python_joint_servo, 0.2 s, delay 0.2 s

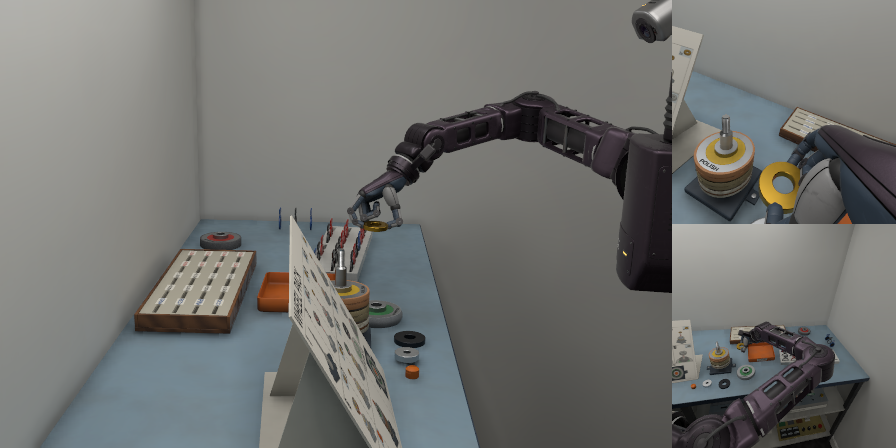R joints 108 59 -111 105 96 -37 43, 532 -144 1080, -9 46 -88, 98 20 1, 24, tips 13 14 91, 13 64 91, 5 38 53, -8 36 47, -18 35 43. Torso joints 706. Base. Camera 369 1329 1492, 15 -95 -26, -99 -16 2
arm.servo_j([1.881, 1.022, -1.938, 1.827, 1.682, -0.643, 0.742])
arm.gripper.move(0.024)
arm.move_thumb(0.013, 0.014, 0.091)
arm.move_index(0.013, 0.064, 0.091)
arm.move_middle(0.005, 0.038, 0.053)
arm.move_ring(-0.008, 0.036, 0.047)
arm.move_little(-0.018, 0.035, 0.043)
torso.move(0.706)
base.move(0.000, 0.000, 0.000)

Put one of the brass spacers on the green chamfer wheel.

arm.servo_j([1.690, 1.029, -2.019, 1.804, 1.493, -0.438, 0.796])
arm.gripper.move(0.009)
arm.move_thumb(0.014, 0.023, 0.089)
arm.move_index(0.014, 0.056, 0.089)
arm.move_middle(0.005, 0.038, 0.054)
arm.move_ring(-0.008, 0.035, 0.047)
